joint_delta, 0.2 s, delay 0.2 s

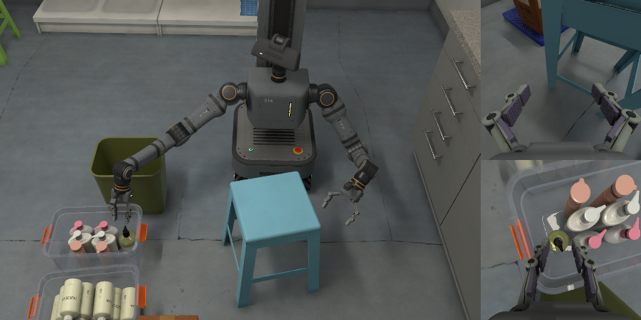R joints 46 50 47 39 -80 159, 574 -661 251, 37 -13 -92, -21 -98 5, 42. L joints 25 33 104 65 -81 -29, 605 225 345, 56 -55 -62, -70 -71 0, 106. Torso joints 9. Camera 1706 -129 1844, -68 -2 -73, -3 100 0

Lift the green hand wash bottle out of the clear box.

R503467384504585442500 L500500500500501500500
